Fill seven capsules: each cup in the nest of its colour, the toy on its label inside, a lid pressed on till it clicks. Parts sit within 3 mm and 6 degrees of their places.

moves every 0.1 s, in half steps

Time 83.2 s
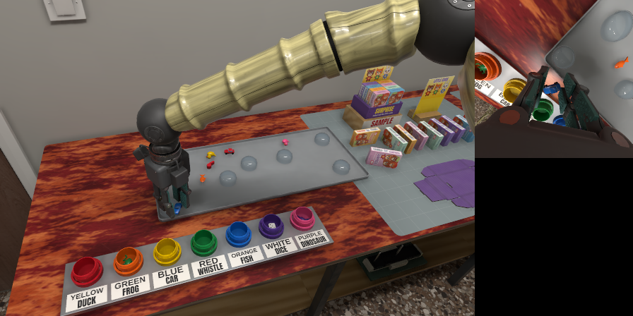C542 R465641368500600501573500569030e570529351

R486504394500524500500e471460466
R488506403498522500500e469466468
R490514430498516500500e472482479
R493522459498510500500
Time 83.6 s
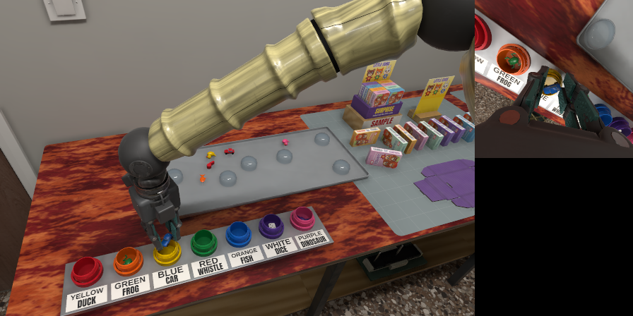C542 R462644349500600501582499558030e563521344

R497516485
hold
hold
R500500500500500500510
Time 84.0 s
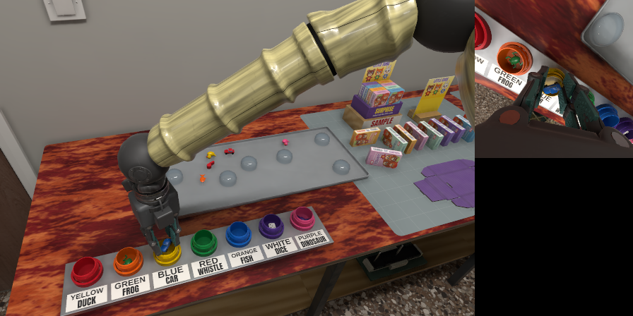C542 R462645348500600500582500557030e562522344

hold
hold
hold
R500500500502500500504
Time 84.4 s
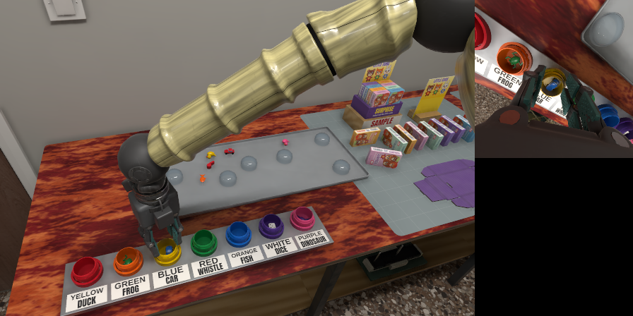C542 R462645348500600500582500557043e562522344

hold
R500498500500500500500
hold
hold
hold
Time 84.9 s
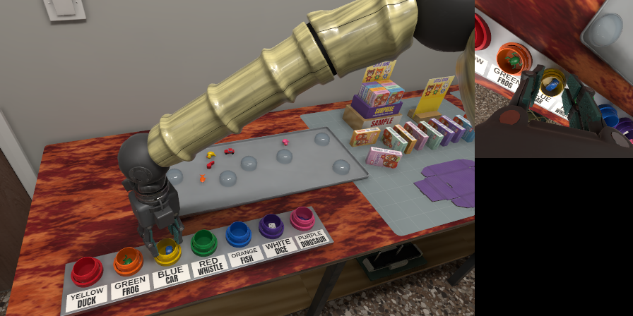C542 R462645349500600500582500557044e562522343

R507488524500506500497
R514476553500514500500
R519480575500520500500e530504513
R523490586500522500500e530514520
